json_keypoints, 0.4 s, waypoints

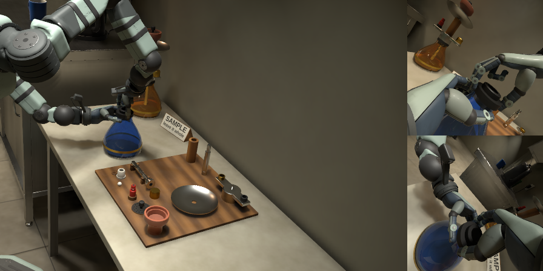R 468 -239 149, 1 -1 -100, 65 76 1, 49, tips 13 6 104, 21 68 105, 4 69 104, -9 36 47. L 473 -238 126, -1 -100 1, -100 1 -1, 46, tips 14 -5 104, 18 -62 105, 5 -65 105, -9 -73 102. Base. Camera -751 -937 834, 84 28 -46, 39 -91 15
{"right": {"points": [466.3, -238.2, 268.5, 445.6, -265.2, 148.3, 490.5, -212.4, 148.7], "thumb": [12.7, 6.2, 104.4], "index": [20.6, 67.8, 104.7], "middle": [4.4, 68.6, 104.2], "ring": [-8.7, 36.0, 46.6]}, "left": {"points": [475.0, -117.9, 125.2, 440.6, -237.4, 125.8, 506.4, -238.3, 126.4], "thumb": [14.4, -5.3, 104.5], "index": [18.2, -62.3, 105.4], "middle": [4.7, -65.1, 105.2], "ring": [-9.5, -72.5, 102.0]}, "base": [0.0, 0.0, 0.000]}

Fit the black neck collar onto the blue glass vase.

{"right": {"points": [465.7, -238.9, 266.5, 448.3, -260.5, 146.6, 484.2, -218.7, 146.5], "thumb": [16.7, 50.6, 90.6], "index": [17.7, 45.7, 100.2], "middle": [4.3, 48.1, 98.9], "ring": [-8.7, 36.0, 46.5]}, "left": {"points": [475.5, -117.1, 120.0, 449.4, -237.0, 118.8, 501.1, -237.1, 118.9], "thumb": [12.9, -49.2, 91.5], "index": [16.4, -38.5, 97.9], "middle": [3.6, -52.9, 101.2], "ring": [-9.5, -68.3, 102.2]}, "base": [0.0, -0.3, 0.001]}
